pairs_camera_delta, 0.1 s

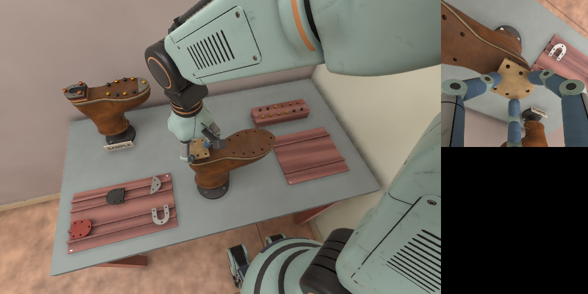R -64 -2 537, 0 51 86, -97 20 -12, 44, tips 0 -29 146, 26 15 147, -27 15 147. Base. Head -14 60. Camera 747, 0 -50 -86

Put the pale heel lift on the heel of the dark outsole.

position x=+0 y=+3 z=+5 grip=-14 thumb thumb_x=+0 thumb_y=+9 thumb_z=-3 index index_x=-14 index_y=-7 index_z=-6 middle middle_x=+14 middle_y=-8 middle_z=-5 | base forward=+0 left=+0 turn_left=+0.0
